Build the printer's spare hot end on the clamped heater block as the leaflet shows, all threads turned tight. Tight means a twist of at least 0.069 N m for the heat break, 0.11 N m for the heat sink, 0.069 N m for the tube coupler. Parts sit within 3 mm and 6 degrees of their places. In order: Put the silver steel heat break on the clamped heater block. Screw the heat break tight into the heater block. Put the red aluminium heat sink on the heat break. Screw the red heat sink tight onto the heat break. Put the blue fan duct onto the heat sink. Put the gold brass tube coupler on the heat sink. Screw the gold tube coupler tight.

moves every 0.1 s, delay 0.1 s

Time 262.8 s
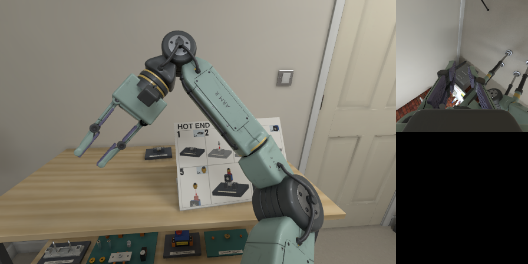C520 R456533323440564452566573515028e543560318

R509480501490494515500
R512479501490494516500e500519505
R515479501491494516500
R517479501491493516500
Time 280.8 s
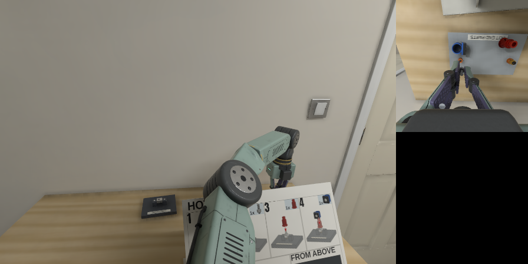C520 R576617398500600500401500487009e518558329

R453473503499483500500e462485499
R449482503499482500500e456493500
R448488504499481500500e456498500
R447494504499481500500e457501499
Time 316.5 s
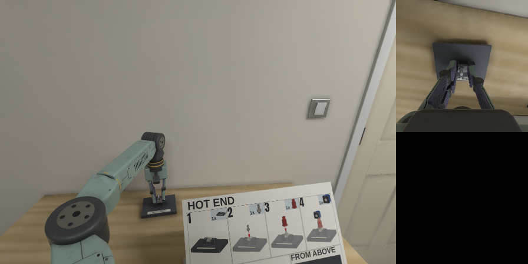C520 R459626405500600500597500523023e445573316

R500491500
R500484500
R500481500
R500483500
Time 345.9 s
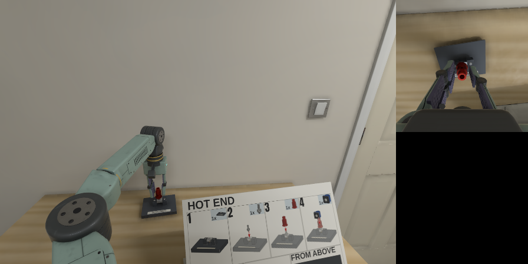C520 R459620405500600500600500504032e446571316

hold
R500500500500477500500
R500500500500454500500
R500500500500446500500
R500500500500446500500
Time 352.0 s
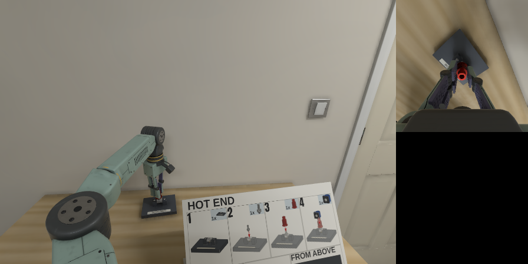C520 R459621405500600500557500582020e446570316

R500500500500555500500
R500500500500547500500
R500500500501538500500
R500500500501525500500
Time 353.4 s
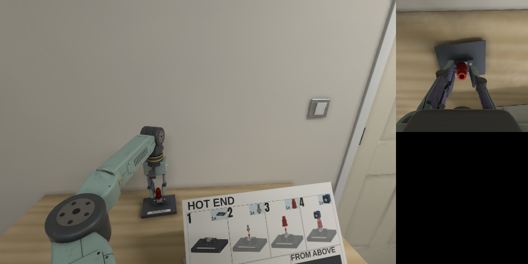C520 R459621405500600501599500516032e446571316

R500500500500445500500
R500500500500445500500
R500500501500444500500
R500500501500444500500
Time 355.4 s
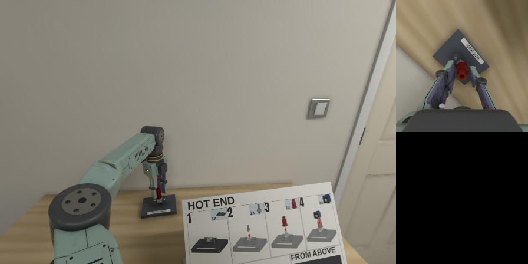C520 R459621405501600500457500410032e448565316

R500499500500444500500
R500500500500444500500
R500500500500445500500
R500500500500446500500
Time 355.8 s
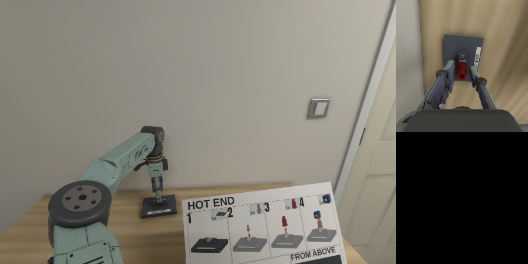C520 R459621405501600500536500407032e448563315

R501500500500450500468
R501500500500468500500
R500500500500488500500
hold
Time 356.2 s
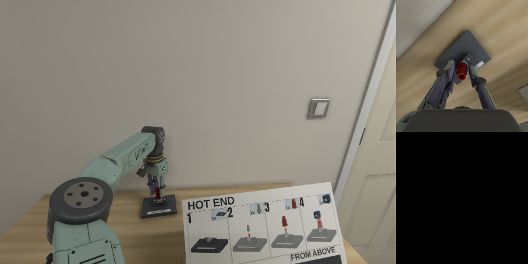C520 R459621405500600500586500449028e448561315

hold
hold
hold
R500500500500523500500
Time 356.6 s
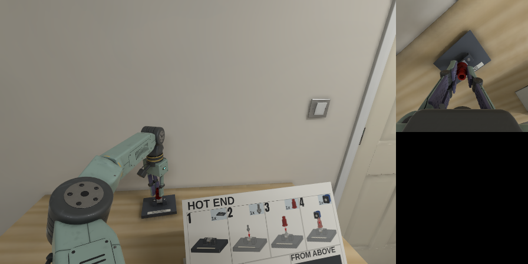C520 R459621405500600500587500451020e448561315

R500500500500546500500
R500500500500556500500
R500500500500557500500
R500500500500556500500
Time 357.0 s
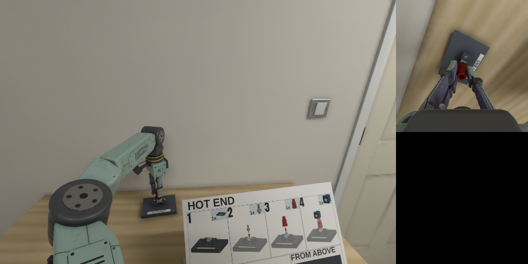C520 R459621405500600500550500413020e448563315

R500500500500555500500
R500500500500556500500
R500500500500557500500
R500500500500557500500
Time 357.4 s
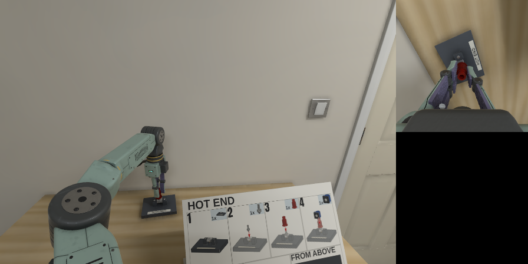C520 R459621405500600500470500404020e447565316

R500500500500555500500
R500500500500557500500
R500500501500557500500
R500500501500555500500
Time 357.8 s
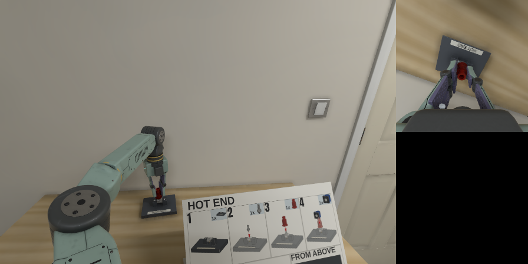C520 R459621405500600499409500459020e447567316

R500500500500556500500
R500500500500556500500
R500500500500557500500
R500500500500556500500
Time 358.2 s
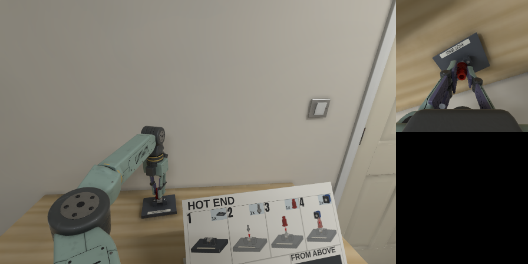C520 R459621405500600499408500540020e447568316

R500500500500556500500
R500500500500557500500
R500500500500556500500
R500500500500557500500
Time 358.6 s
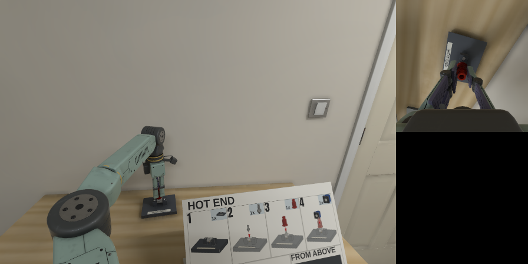C520 R459621405499600500467500594020e447569316

R500500500500556500500
R500500500500556500500
R500500500500556500500
R500500500500557500500
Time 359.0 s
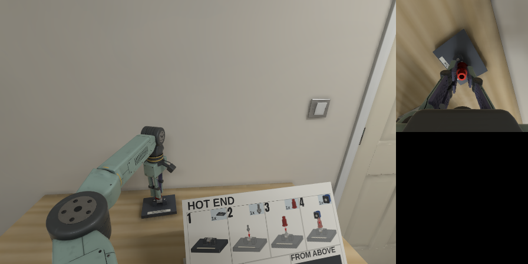C520 R459621405500600500548500588020e446571316

R500500500500556500500
R500500500500548500500
R500500500500539500500
R500500500500523500500
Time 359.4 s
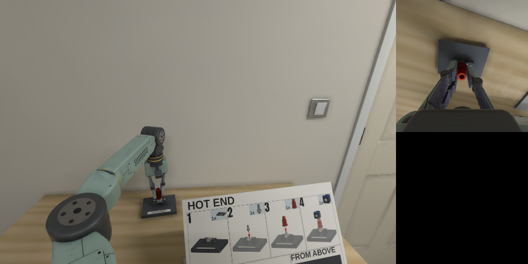C520 R459621405500600500596500527020e446572316

R500500500500512500512
R500500500500505500500
R500500500500502500500
hold
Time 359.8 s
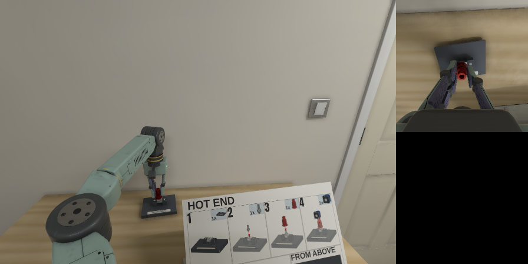C520 R459621405500600500600500504023e446572316

hold
hold
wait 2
R500500500500479500500
R500500500500457500500
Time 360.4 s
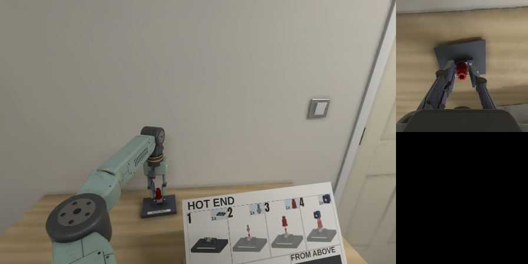C520 R459621405500600500600500504032e446572316

R500500500500447500500
R500500500500448500500
R500500500500447500500
R500500500500448500500
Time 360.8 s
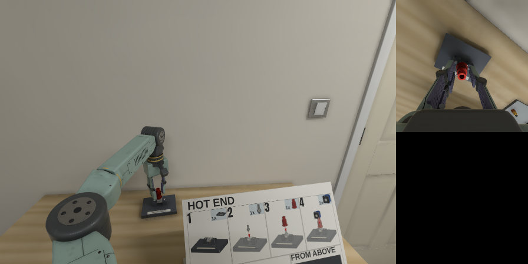C520 R459621405500600500573500568032e446571316

R500500500501447500500
R500500500501446500500
R499500500500447500500
R499500500500446500500
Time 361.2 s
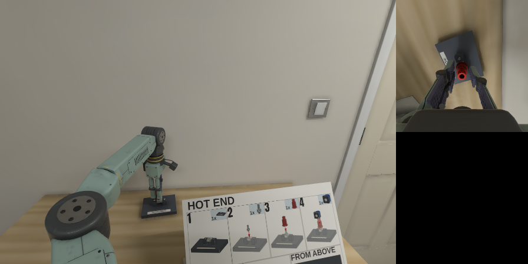C520 R459621405499600501505499600032e446570316

R500500500500446500500
R500499500500447500500
R500500500500448500500
R500500500500447500500
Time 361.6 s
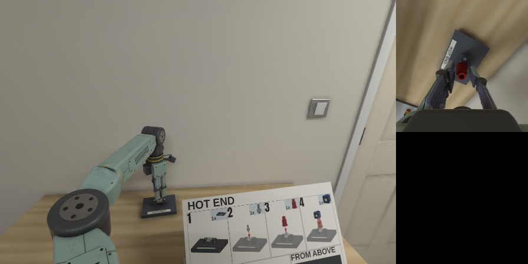C520 R459621405499600500432500573032e447569316

R500500500500446499500
R500500500500448500500
R499500500500448500500
R500500500500447500500
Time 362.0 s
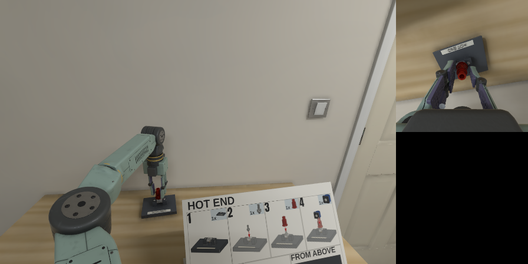C520 R459621405500600499400500503032e447568316

R500500499500446500500
R500500500500447500500
R500500500500448500500
R500500500500451500468
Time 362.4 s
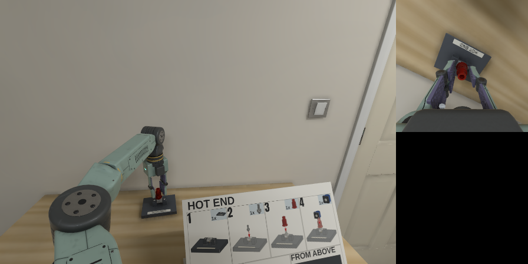C520 R459621405500600499427500432032e447566316

R500500500500470500500
R500500500500488500500
hold
hold
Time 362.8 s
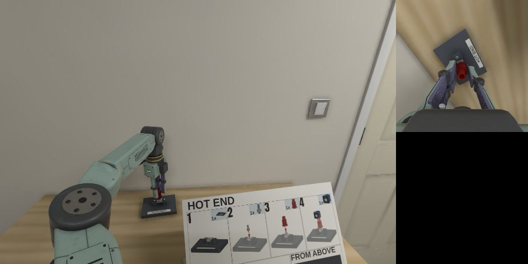C520 R459621405501600499466500406022e448565316

hold
hold
R500500500500521500500
R500500500500543500500
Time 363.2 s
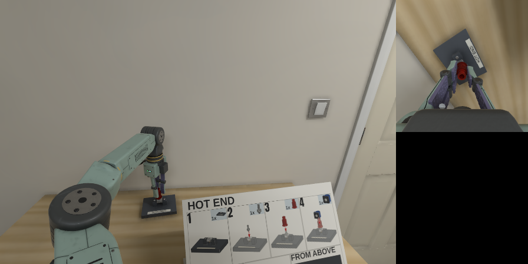C520 R459621405501600499466500406020e448565316

R500500500500551500500
R500500500500552500500
R500500500500552500500
R500500500500551500500
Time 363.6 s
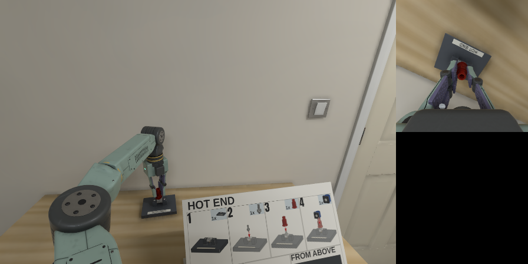C520 R459621405500600499414500449020e447567316

R500500500500552500500
R500500500500552500500
R500500500500553500500
R500500500500552500500
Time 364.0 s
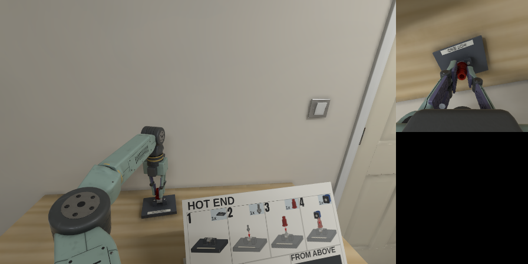C520 R459621405500600499403500523020e447568316

R500500500500552500500
R500500500500552500500
R500500500500552500500
R500500500500552500500
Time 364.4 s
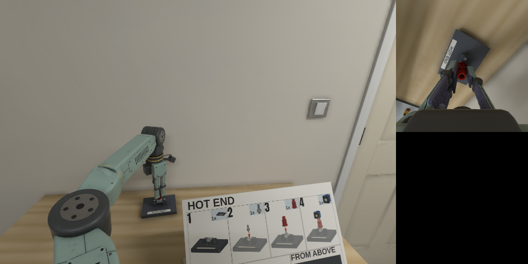C520 R459621405500600500446500584020e447569316

R500500500500549500500
R500500500500547500500
R500500500500546500500
R500500500500543500500
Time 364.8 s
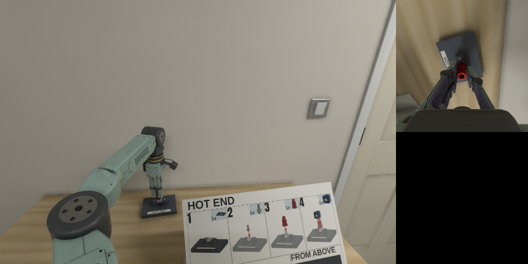C520 R459621405500600500517500599020e446570316

R500500500500541500500
R500500500500539500500
R500500500500538500500
R500500500500538500500
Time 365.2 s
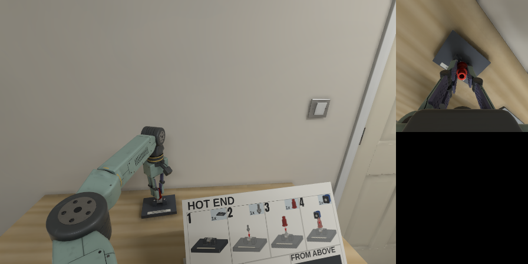C520 R459621405500600500570500571021e446571316

R500500500500537500500
R500501500500534500500
R500501500500530500500
R500501500500525500500
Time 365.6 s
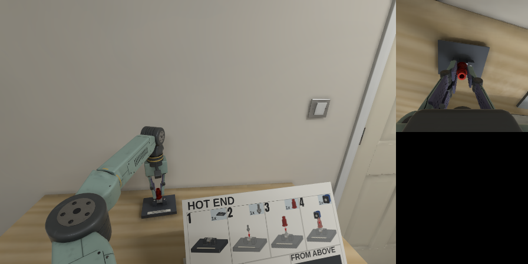C520 R459621405500600500596500526020e446572316

R500501500500515500500
R500501500500506500500
hold
hold
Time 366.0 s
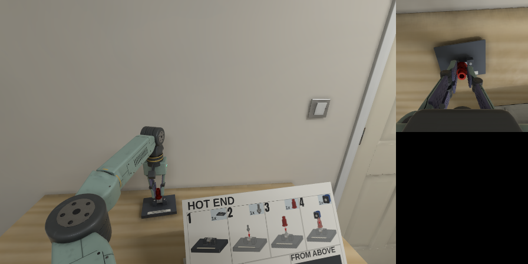C520 R459621405500600500600500504020e446572316

R500500500500501500512
hold
hold
R500499500500501500500
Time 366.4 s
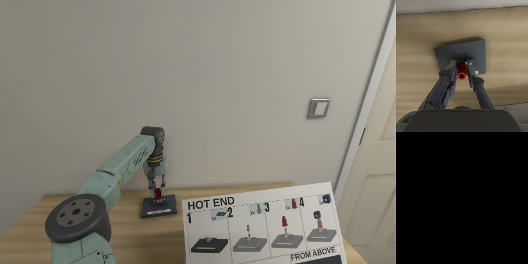C520 R459621405500600500600500503027e446572316

hold
hold
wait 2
R500496500
R500490500
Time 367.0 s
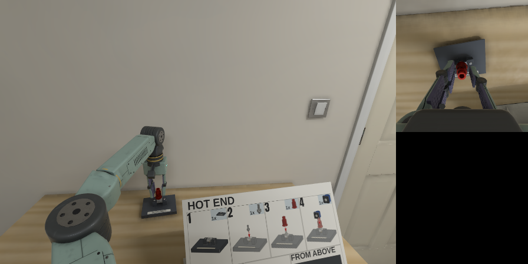C520 R459621405500600500600500502032e446572316

R500482500
R500477500
R500480500
R500486500500497500523
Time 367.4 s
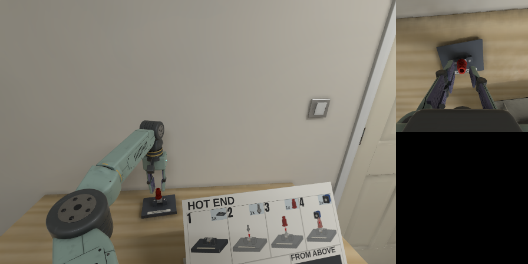C520 R459614405500600500600500502032e447568316

R500494501500480500500
R500498501500462500500
R500500500500455500500
R500500500500453500500
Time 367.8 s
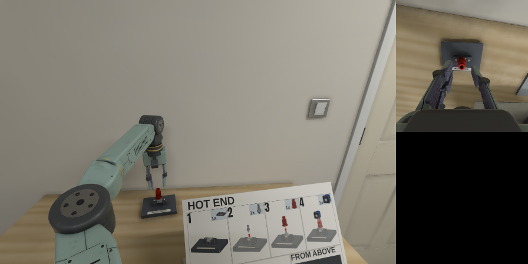C520 R459610405500600501595499530045e448566317

R500500500500453500500
R500500500500452500500
R500500500500453500500
R500500500500452500500
